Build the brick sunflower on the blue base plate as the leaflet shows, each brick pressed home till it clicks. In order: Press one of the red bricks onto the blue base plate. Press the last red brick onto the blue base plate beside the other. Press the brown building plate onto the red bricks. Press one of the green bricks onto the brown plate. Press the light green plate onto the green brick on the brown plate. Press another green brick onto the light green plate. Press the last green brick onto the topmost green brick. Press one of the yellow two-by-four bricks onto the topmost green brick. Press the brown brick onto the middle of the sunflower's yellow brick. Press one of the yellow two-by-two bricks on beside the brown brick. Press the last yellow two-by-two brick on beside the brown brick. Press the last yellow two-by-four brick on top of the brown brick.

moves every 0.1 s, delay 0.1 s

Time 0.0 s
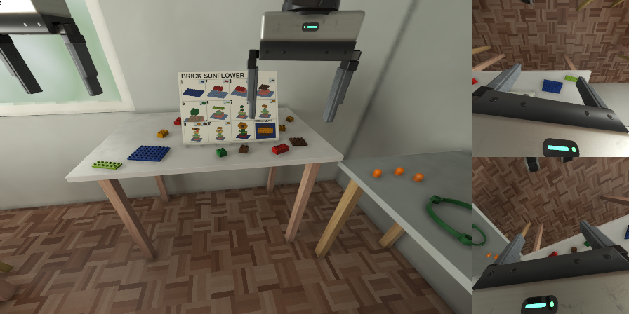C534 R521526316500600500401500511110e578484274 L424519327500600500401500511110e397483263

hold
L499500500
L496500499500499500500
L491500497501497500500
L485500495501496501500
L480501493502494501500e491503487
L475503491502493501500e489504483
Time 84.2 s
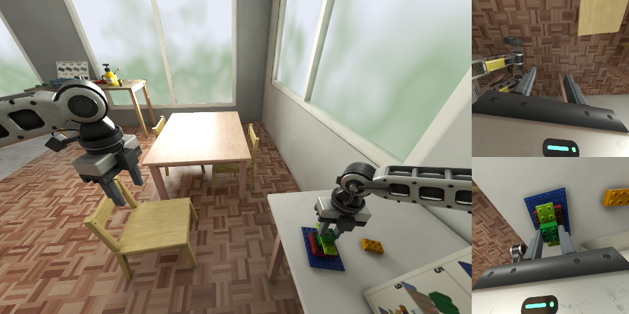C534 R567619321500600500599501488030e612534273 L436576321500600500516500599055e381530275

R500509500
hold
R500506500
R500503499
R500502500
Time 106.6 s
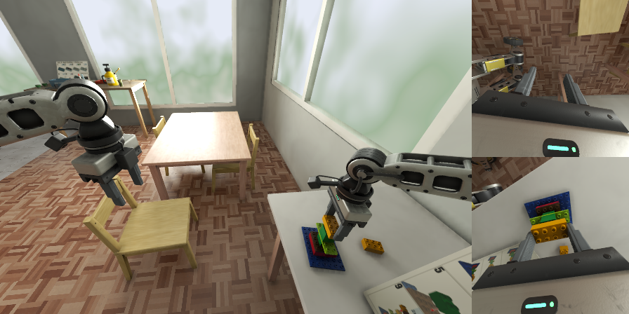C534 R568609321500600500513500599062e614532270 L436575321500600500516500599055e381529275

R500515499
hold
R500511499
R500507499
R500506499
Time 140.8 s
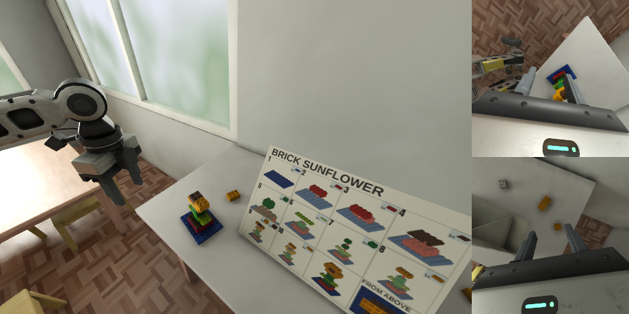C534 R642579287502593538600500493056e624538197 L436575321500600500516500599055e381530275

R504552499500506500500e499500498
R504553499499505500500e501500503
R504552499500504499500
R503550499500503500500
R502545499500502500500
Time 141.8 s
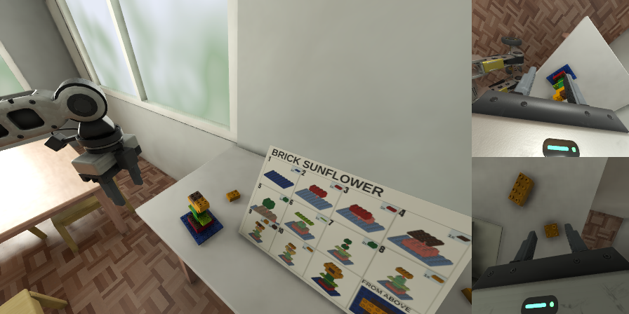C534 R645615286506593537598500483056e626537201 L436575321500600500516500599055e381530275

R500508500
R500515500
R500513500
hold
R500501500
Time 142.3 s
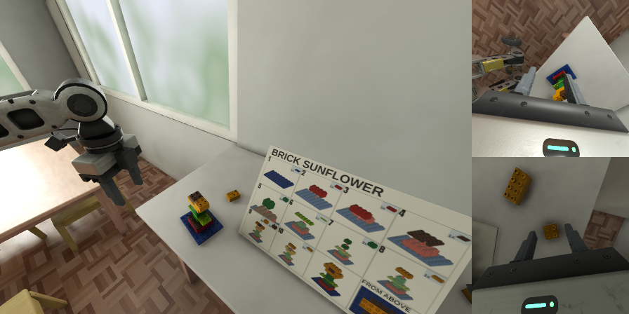C534 R644620286506593537598500483056e627537203 L436575321500600500516500599055e381530275

hold
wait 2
R500507501
R500514501
R500516500
R500514500500500500460
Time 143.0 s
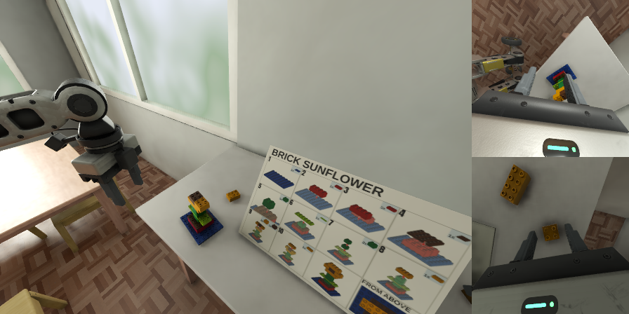C534 R645624287506593537598500483056e627536206 L436575321500600500516500599055e381530275

R500508500500500500460
R500504500500500500460
hold
R500500500
R500492500e498502494
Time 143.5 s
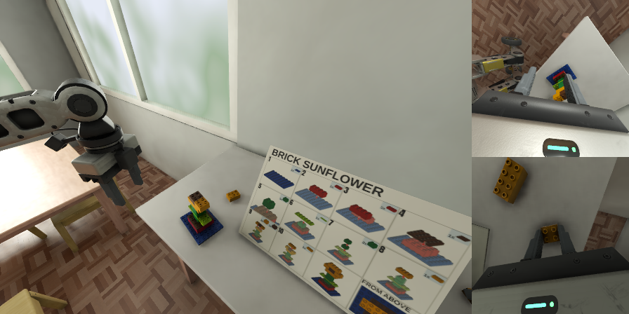C534 R645626287506593537598500482030e628536207 L436575321500600500516500599055e381530275

R499480500e496503486
R498465500
R499455501500499500500
R498450501500498500500
R497447501500497500500
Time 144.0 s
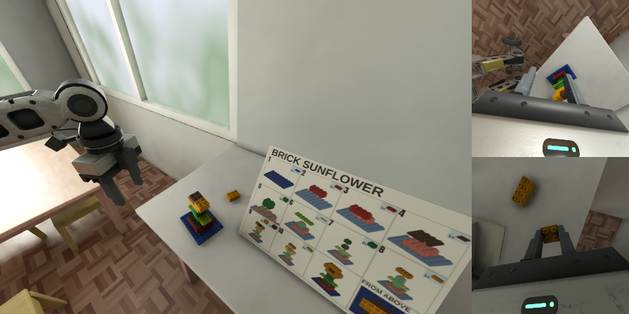C534 R644607287506593537599500484030e625537199 L436575321500600500516500599055e381530275

R496447501500496500500e497502493
R496447502499495500500e499503497
R495447502500494500500e501502503
R494448502500493500500e502501505
R493448502500493500500e504500511
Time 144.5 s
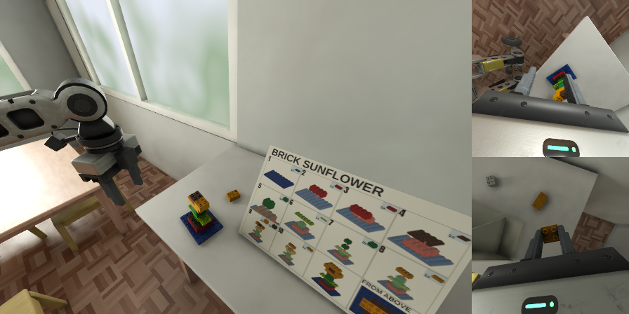C534 R642581287503593538600500492030e624538196 L436575321500600500516500599055e381530275

R491449503500494501500
R483452506500494501500
R475456509499494500500
R465465511499494500500
R457474513500494500500
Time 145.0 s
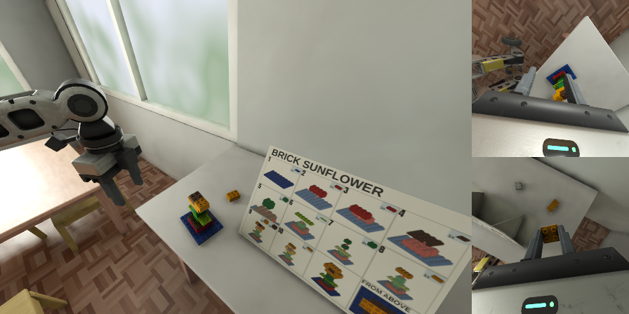C534 R630554291498593537600500505030e627536206 L436575321500600500516500599055e381530275

R453485515500494500500
R450493517500494500500
R449499517500494500500
R449501516500494501500
R449501516500494501500
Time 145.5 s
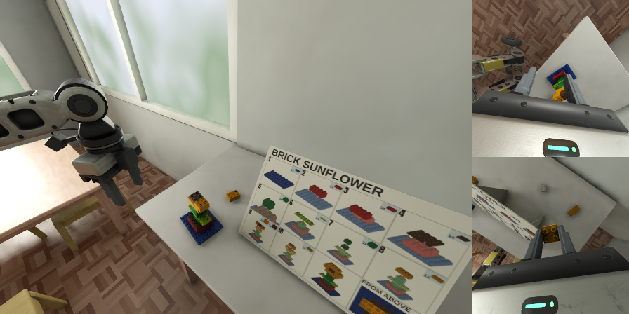C534 R606550299495593537599499515030e629533217 L436575321500600500516500599055e381530275

R449501517500494500500
R449501517500494500500e498490536
R449501516500494501500
R449500516501493501500
R449502516500493500500
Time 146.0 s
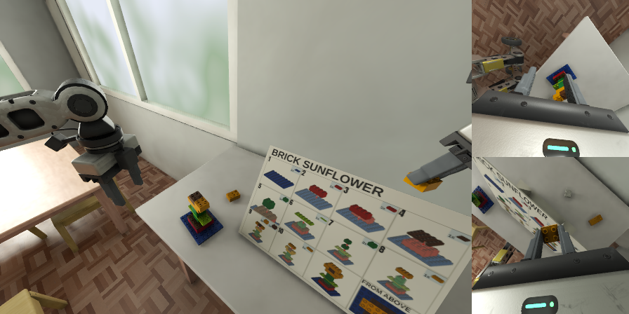C534 R578550307490593536597500526030e628528236 L436575321500600500516500599055e381530275

R449501516500494500500
R449501516500494500500e481487544
R449501516501494500500
R449501516501494501500
R449502516500494501500
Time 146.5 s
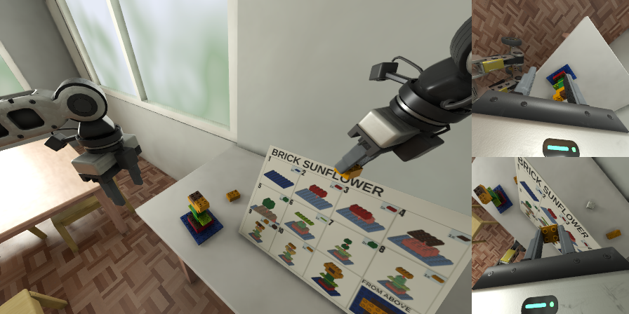C534 R548551317486593535592500538030e616521265 L436575321500600500516500599055e381530275

R450502517500494500500
R449504516500494500500
R449506516500494500500e464493532
R450509516501494500500
R451510516501494501500
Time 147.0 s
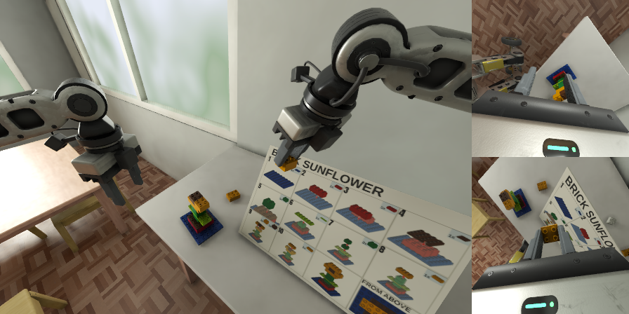C534 R520554326483593533588499548030e596517284 L436575321500600500516500599055e381530275

R451514515500494501500
R452516516500494500500
R452518515501493500500
R456518514501494501500
R473511509
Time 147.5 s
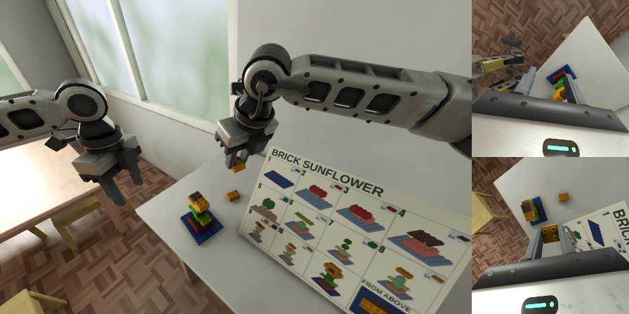C534 R494562333478593530581500558030e574521295 L436575321500600500516500599055e381530275

R492504503500499500500
hold
R501500500
R497501501500499500500
R481509506500498500500
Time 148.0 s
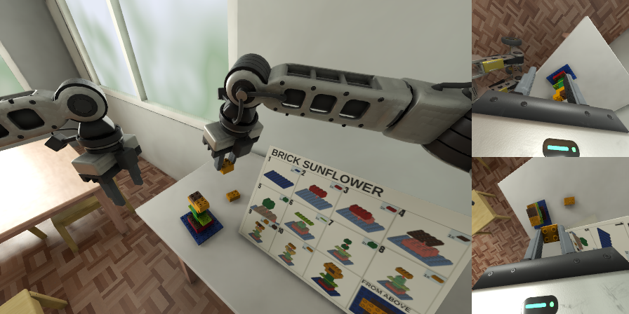C534 R492564334478593530581500559030e572521296 L436575321500600500516500599055e381530275

R464518512500496500500
R457524514501495500500
R459526513501496501500
R465530511501497501500
R471532510
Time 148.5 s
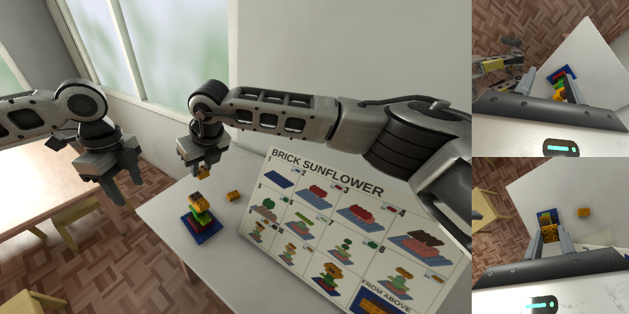C534 R472576341476593528576500565030e552528299 L436575321500600500516500599055e381530275

R480531507500499500500
R488526504
R494519502
R498512501
R500508500
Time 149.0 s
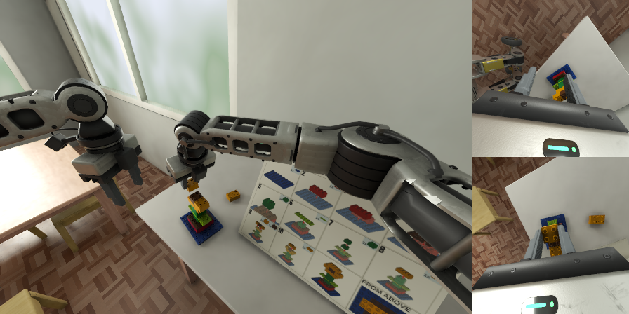C534 R465588343475593528576500565030e545535298 L436575321500600500516500599055e381530275

R500506500
hold
R500501500
hold
hold
R496502505
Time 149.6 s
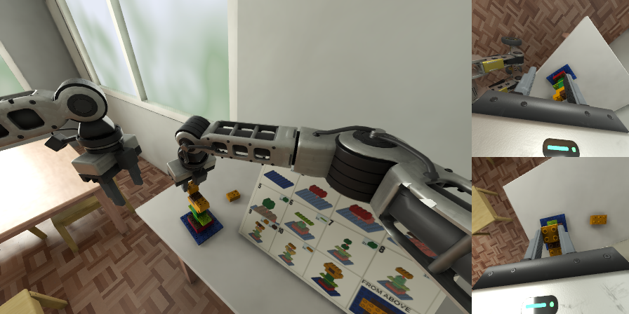C534 R465590343475593528576500565030e545536298 L436575321500600500516500599055e381530275

R493505508
R495511505
R500516501
R501515499
R501510499
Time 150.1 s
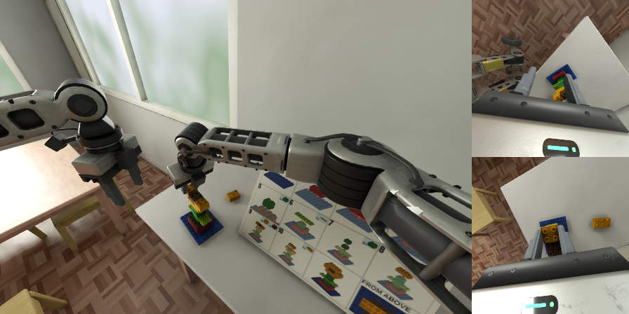C534 R463596345475593528576500565030e542539298 L436575321500600500516500599055e381530275

R500508500
R499509501
R499507501
hold
R500505500
R500503499
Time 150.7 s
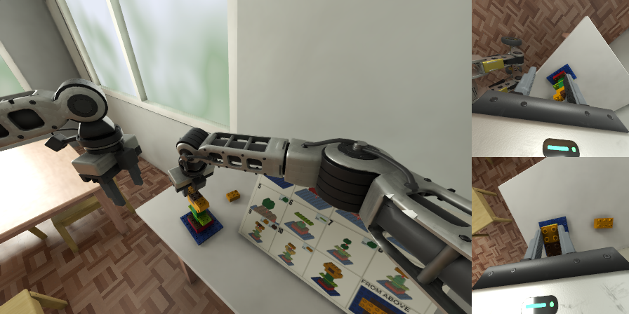C534 R463598345475593528576500565030e541540298 L436575321500600500516500599055e381530275

R500502499
hold
hold
R500502500500500500526
hold
hold
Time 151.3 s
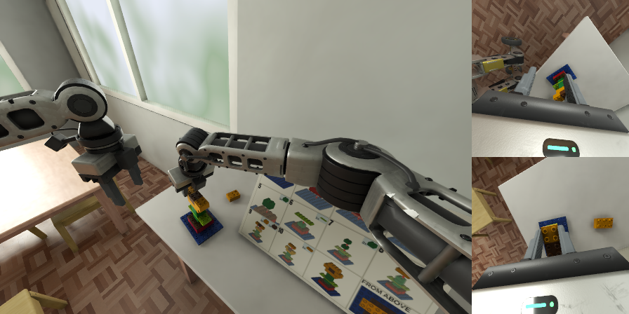C534 R463598345475593528576500565045e541540297 L436575321500600500516500599055e381530275

R500499500
hold
R500497500
R500491500
R501481500
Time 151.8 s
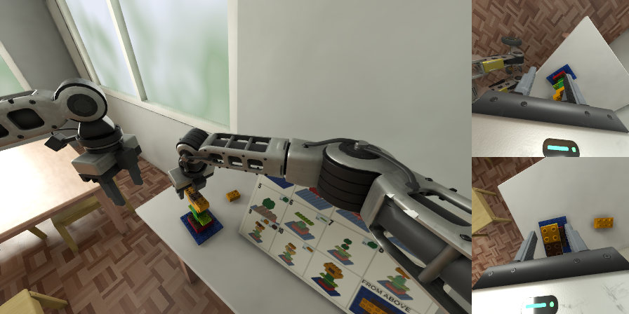C534 R463598345475593528576500565056e542540297 L436575321500600500516500599055e381530275

R507470499
R516462497500501500500
R527459496499503500500
R535462494499506499500
R540466493499508499500
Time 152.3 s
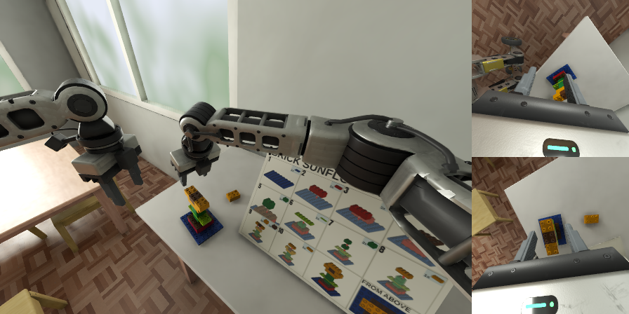C534 R472579343476593529578500563056e553529299 L436575321500600500516500599055e381530275

R543470493499510499500
R546472493499511499500
R547473493498512499500
R547475493498512499500
R548477492498512499500
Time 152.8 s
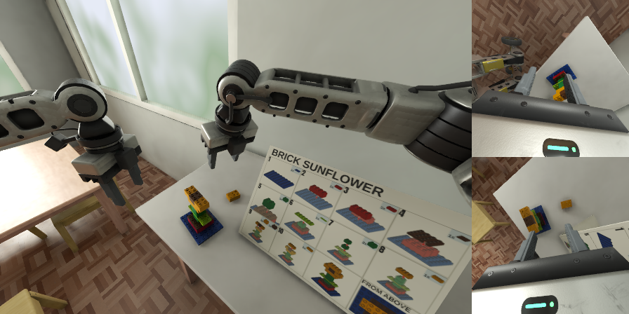C534 R496563339483593531589500547056e573520295 L436575321500600500516500599055e381530275

R550479492498513499500
R551482492498513499500e537489482
R551486492499512500500e536490480
R552488491499512500500e535495479
R553492491498512499500
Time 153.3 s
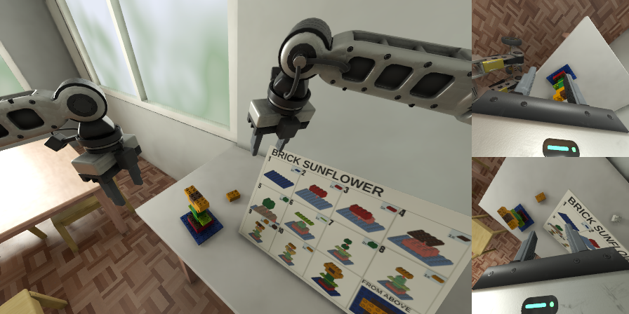C534 R523553335491594533597500525056e594515285 L436575321500600500516500599055e381530275

R553495491498512499500
R553497491498512500500
R553498491498512500500
R553499491499512499500
R553499491499512499500
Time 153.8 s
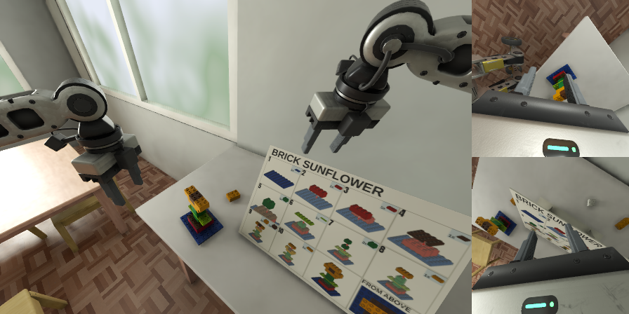C534 R549551331498595531600501505056e608517274 L436575321500600500516500599055e381530275

R553499491498512500500
R553499491498512500500
R553499491499512500500e519504469
R553499490499512500500
R553499490499512500500
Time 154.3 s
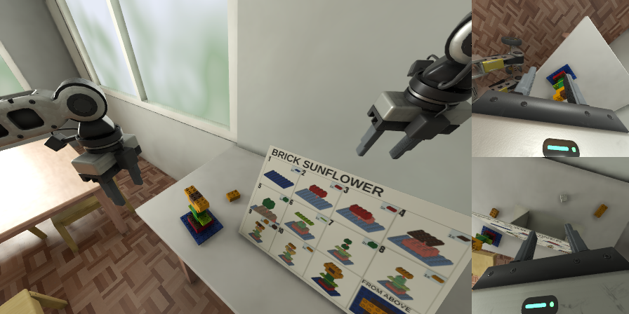C534 R578550326505596528598500482056e620521258 L436575321500600500516500599055e381530275

R553499491498512500500
R553499491498512500500
R553500491499512500500
R553504490499513500500
R552510491499513500500
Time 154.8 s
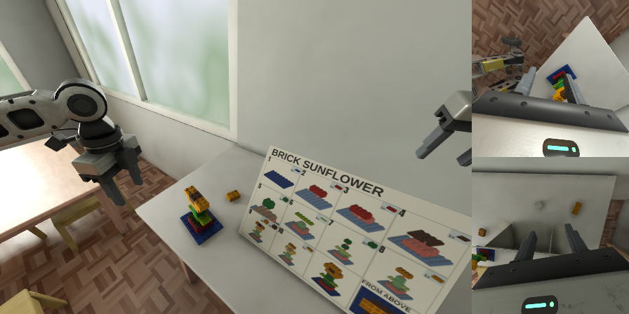C534 R610550320510597524591501458056e627525243 L436575321500600500516500599055e381530275

R547519492499512500500
R541529492499512500500
R533539493499512500500
R523546496499512500500
R514550497499512501500
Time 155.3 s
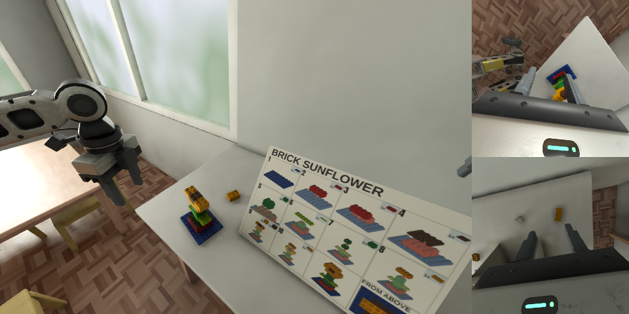C534 R630562316514597520580500441056e628530236 L436575321500600500516500599055e381530275

R508552498499512501500
R506553498499512500500
R505553499499512500500e500505502
R504552499500510501500e500505505
R503552499500508501500e499508507
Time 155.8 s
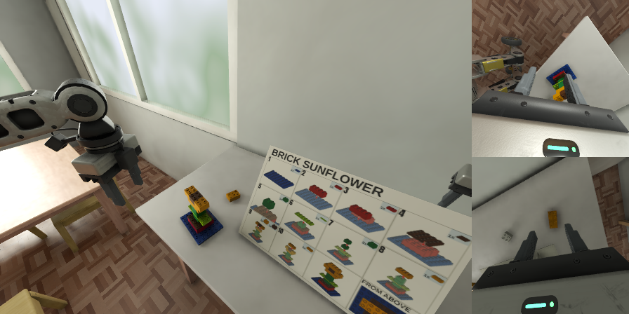C534 R636591315517598514565499424056e629535235 L436575321500600500516500599055e381530275

R502550499500506501500e499508509
R502544500500504500500
R501531500
R500515499
hold
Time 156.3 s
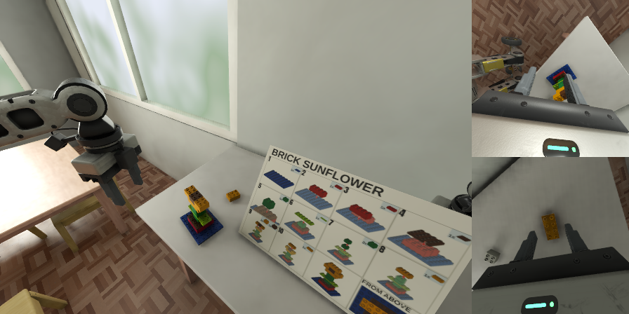C534 R637616314517598512557500418056e628538240 L436575321500600500516500599055e381530275

hold
hold
hold
R500508500
R500515500
R500513500
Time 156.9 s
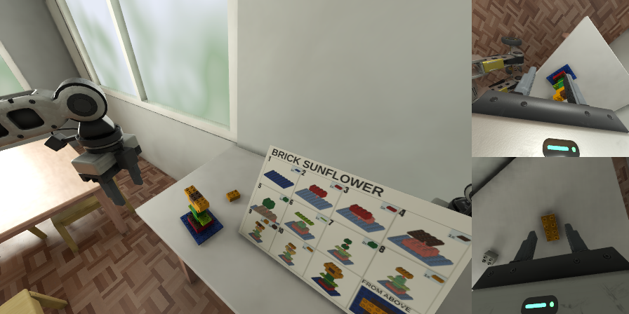C534 R637618315517598512557500418056e628539241 L436575321500600500516500599055e381530275

hold
R500501500
hold
hold
hold
R499507500
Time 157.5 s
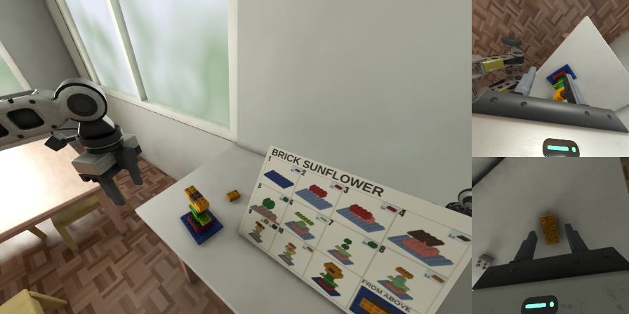C534 R637620315517598512557500418056e628539241 L436575321500600500516500599055e381530275

R499514501
R499516501
R500513500500500500460
R500509499500500500460
R500504500500500500465
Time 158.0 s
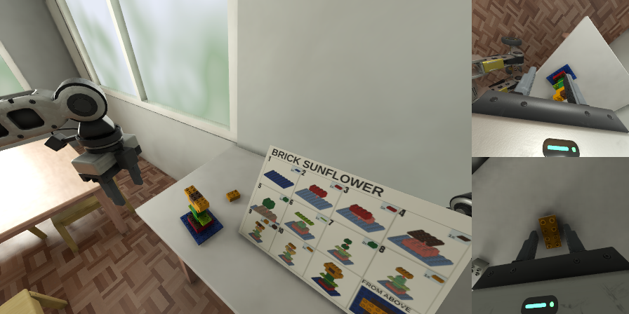C534 R637626315517598512557500418031e627541243 L436575321500600500516500599055e381530275

hold
R500502500
R500493500
R500481500
R499464500500499500500
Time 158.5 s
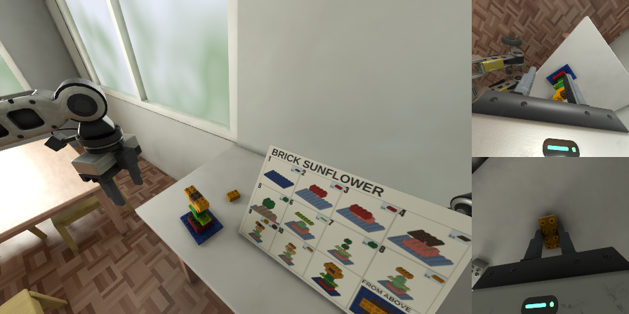C534 R637623315517598512557500418030e627540242 L436575321500600500516500599055e381530275

R498453500500498500500
R497448501500496500500
R497447501500493500500
R497446501500490500500
R496446501499489501500
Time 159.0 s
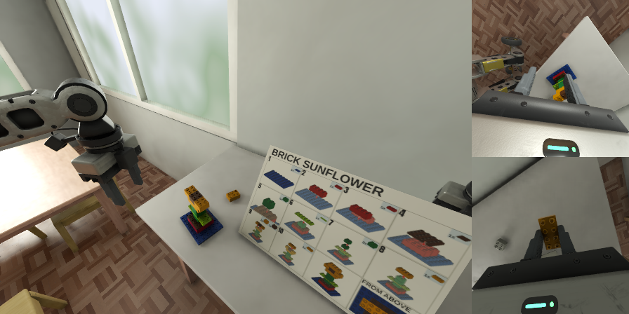C534 R635595315516598514566500425030e629535235 L436575321500600500516500599055e381530275

R495446501499488501500
R495446501500488500500
R493447501500488500500
R488448502500487500500e498487507
R480452504500487500500e497484512
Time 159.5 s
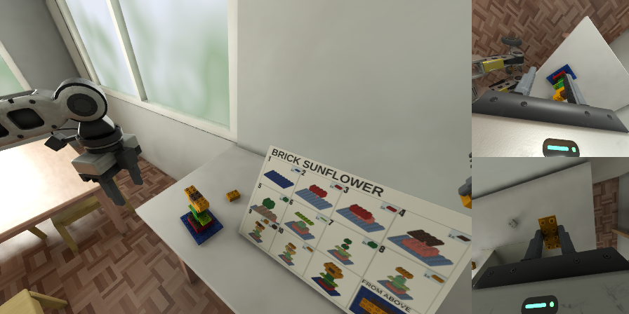C534 R632569316512598517580500439030e629532236 L436575321500600500516500599055e381530275

R471457505500488500500
R461467506500488500500
R454477507500487500500
R449487508500487500500
R447495508499488500500
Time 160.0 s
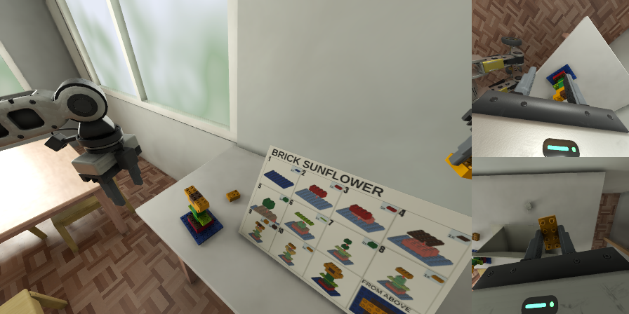C534 R613551318508598519592500460030e627525243 L436575321500600500516500599055e381530275

R446500508499488500500
R445501508500487501500
R445501508501487501500
R446502507500488500500e486491526
R446502508500488500500e484490527
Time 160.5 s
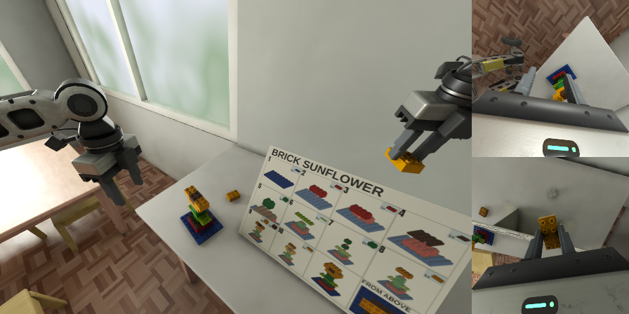C534 R580550323504598521599499485030e620521258 L436575321500600500516500599055e381530275

R446501508500487501500e481490528
R446501508500487501500
R446501508500488500500
R446501507500488500500
R446502507500487500500
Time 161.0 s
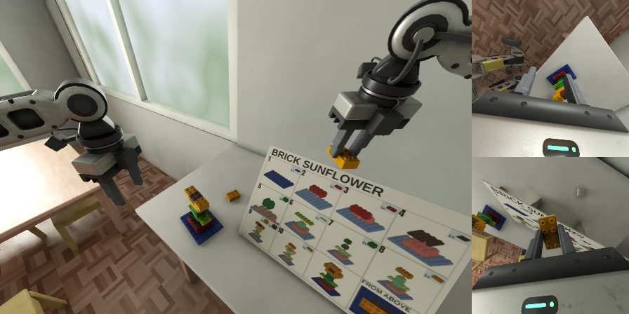C534 R551551327499598520600500508030e607516274 L436575321500600500516500599055e381530275

R446503508500487501500
R446504508500488501500
R446506508501488500500
R447509507501487500500
R447512507500487500500
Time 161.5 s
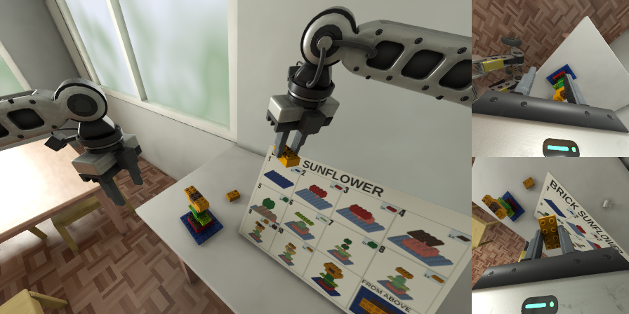C534 R524553331494598520596500529030e592515286 L436575321500600500516500599055e381530275

R448515507500488501500
R449518507500488501500
R450519507501487500500
R451521507501488500500
R452523507500489501500
